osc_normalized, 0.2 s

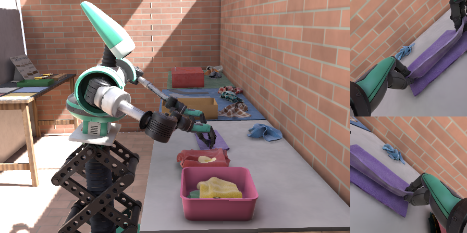R 508 15 34, 39 8 -92, 90 17 39, 0, tips 14 39 125, 22 52 126, 5 51 126, -13 47 122, -27 49 109. L 488 248 31, 38 -8 -92, -90 19 -38, 0, tips 16 -39 125, 21 -52 126, 6 -47 125, -13 -47 122, -28 -49 110. Base. Camera 348 -1544 600, 0 96 -27, 100 0 -2

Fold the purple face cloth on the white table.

[0.000, 0.001, 0.005, -0.003, 0.009, 0.000, 1.00, -0.010, -0.040, 0.027, 0.005, 0.034, 0.018, -0.001, 0.027, 0.010, -0.003, 0.011, 0.003, -0.006, 0.014, 0.003, 0.000, 0.000, 0.007, 0.003, 0.007, 0.000, 1.00, -0.005, 0.040, 0.030, 0.002, -0.037, 0.019, 0.000, -0.021, 0.007, 0.000, -0.019, 0.000, -0.003, -0.016, 0.000, 0.000, 0.000, 0.000]
